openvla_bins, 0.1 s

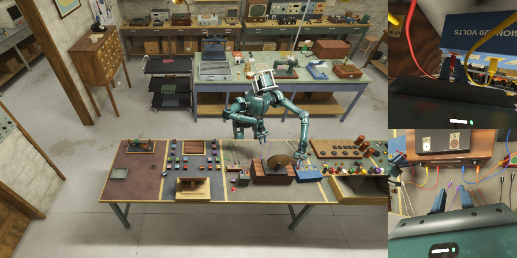R 644 127 1905, 25 91 34, -96 29 -5, 31. L 967 347 1896, -27 95 -14, 94 24 -23, 11. Base. Camera 2500, -2 -71 -71

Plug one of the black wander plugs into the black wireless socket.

128 128 128 128 128 128 73 128 130 130 128 128 128 0 128 128 128
